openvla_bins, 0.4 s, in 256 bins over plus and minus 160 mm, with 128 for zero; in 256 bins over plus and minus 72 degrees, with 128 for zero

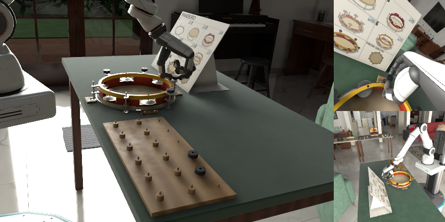R 34 -114 1256, -6 92 38, 98 -1 18, 9, tips 24 44 154, 25 86 156, 9 61 103, -14 58 92, -30 55 83. Base. Camera 426, 6 -92 -38

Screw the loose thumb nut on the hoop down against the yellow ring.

127 128 128 125 178 149 0 128 130 128 128 126 128 128 128 125 128 128 124 128 129 125 128 128 128
